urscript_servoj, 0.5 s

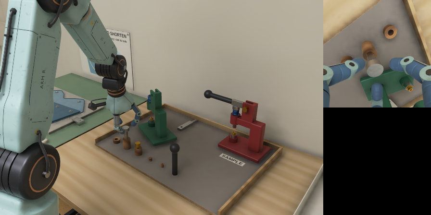R joints -14 6 126 -1 23 -5, 398 112 108, 24 10 -97, 91 33 26, 41, tips 0 -28 147, 25 14 147, -25 14 147. Torso joints 207. Base. Camera -285 -564 653, 71 54 -45, 59 -81 -3
servoj([-0.2464, 0.1092, 2.1958, -0.0197, 0.3998, -0.0922])
rq_move(181)
set_thumb([0.000, -0.028, 0.147])
set_index([0.025, 0.014, 0.147])
set_middle([-0.025, 0.014, 0.147])
set_torso([0.207])
set_base([0.000, 0.000, 0.0000])

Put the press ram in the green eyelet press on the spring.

servoj([-0.2442, 0.1304, 2.2063, -0.0162, 0.3665, -0.0966])
rq_move(198)
set_thumb([0.000, -0.022, 0.147])
set_index([0.021, 0.011, 0.147])
set_middle([-0.021, 0.012, 0.147])
set_base([0.000, 0.000, -0.0006])
